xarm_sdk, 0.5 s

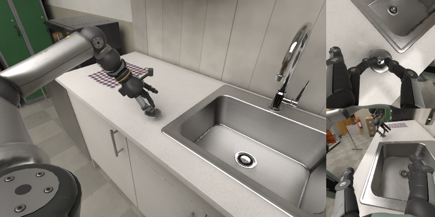R 582 -58 1089, -18 91 -36, 98 18 -4, 126, tips 0 -75 145, 23 74 147, 0 74 147, -23 74 147. L 503 490 970, 40 -41 -82, -70 -71 2, 15, tips 0 18 144, 23 -93 137, 0 -15 146, -23 -93 137. Camera 118 62 1374, 59 56 -58, 69 -73 0
right.set_servo_cartesian([581.8, -57.7, 1088.7, -173.9, -68.8, 94.9])
right.set_gripper_position(850)
right.move_thumb(0.0, -75.3, 145.1)
right.move_index(23.0, 73.6, 146.7)
right.move_middle(0.0, 73.6, 146.7)
right.move_ring(-23.0, 73.6, 146.7)
left.set_servo_cartesian([502.9, 489.8, 969.8, 178.9, -35.0, -44.0])
left.set_gripper_position(100)
left.move_thumb(0.0, 17.5, 144.3)
left.move_index(23.0, -92.8, 137.4)
left.move_middle(0.0, -15.0, 146.1)
left.move_ring(-23.0, -92.8, 137.4)

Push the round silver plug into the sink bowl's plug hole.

right.set_servo_cartesian([582.3, -58.0, 1088.4, -174.0, -68.9, 95.0])
left.set_servo_cartesian([547.2, 397.2, 1008.7, 179.0, -34.7, -48.7])
left.set_gripper_position(4)
left.move_thumb(0.0, 6.1, 140.1)
left.move_index(23.0, -84.6, 141.7)
left.move_middle(0.0, 2.9, 138.8)
left.move_ring(-23.0, -84.6, 141.7)
